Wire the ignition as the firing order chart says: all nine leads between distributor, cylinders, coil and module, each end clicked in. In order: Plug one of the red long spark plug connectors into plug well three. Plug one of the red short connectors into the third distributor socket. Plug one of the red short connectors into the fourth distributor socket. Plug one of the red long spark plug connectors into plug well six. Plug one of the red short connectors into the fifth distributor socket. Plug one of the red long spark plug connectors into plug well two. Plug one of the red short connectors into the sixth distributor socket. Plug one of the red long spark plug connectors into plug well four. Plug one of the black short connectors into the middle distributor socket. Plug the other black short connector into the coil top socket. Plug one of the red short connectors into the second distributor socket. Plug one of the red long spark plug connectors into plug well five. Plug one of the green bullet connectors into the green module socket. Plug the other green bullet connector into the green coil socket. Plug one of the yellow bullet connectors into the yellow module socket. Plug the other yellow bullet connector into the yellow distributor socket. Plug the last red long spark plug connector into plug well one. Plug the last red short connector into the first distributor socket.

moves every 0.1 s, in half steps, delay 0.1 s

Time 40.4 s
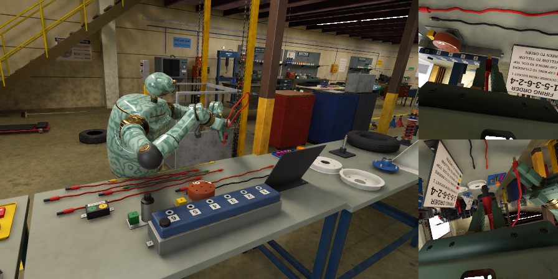C518 R531582546565551557434500575015e455586461 L531602574526569433593500536012e508589677

R578526559496500504500 L524470553500480500500
R579526561 L524486551500480500500
R579526563496502502500 L524500551502480500500
R579528561496502502500 L522508551502480500500
R576526559496500502500 L522510551500480500500
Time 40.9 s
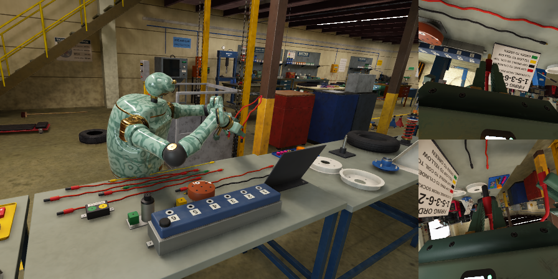C518 R552590562563555555434499575015e475589477 L537597588538570439585500553012e504584687

R568522553498500502500 L522510547500482500500
R560518546498502502500 L518510539500484500500
R541512532 L513506527502488500500
R525504521 L507504516502492500500
R510498510 L502500506
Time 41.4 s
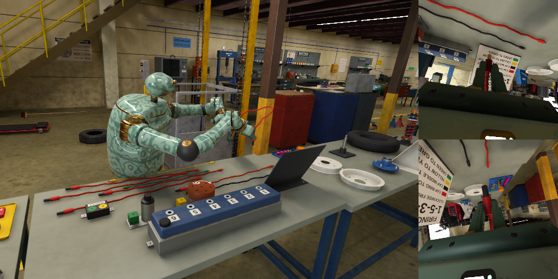C518 R568596574562557554434499576015e486590495 L542600599546570446576500565012e499585694

hold
hold
hold
hold
hold
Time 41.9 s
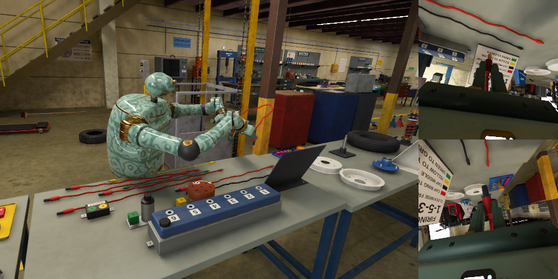C518 R569596575562557554435500576015e487590496 L543600599546571446576500565012e499585695

L496498500
hold
hold
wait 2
B500501498
B500502490
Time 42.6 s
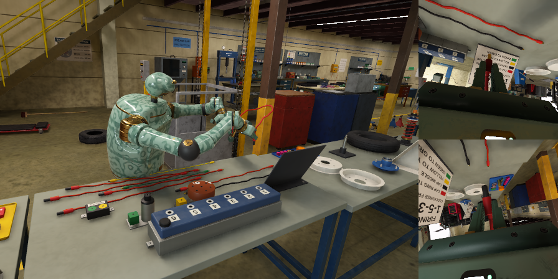C518 R569596575562557554435499576015e487590496 L542600599546571446576500565012e499585695

B500505480
B501508469
B501510459
B502512451
B502514443
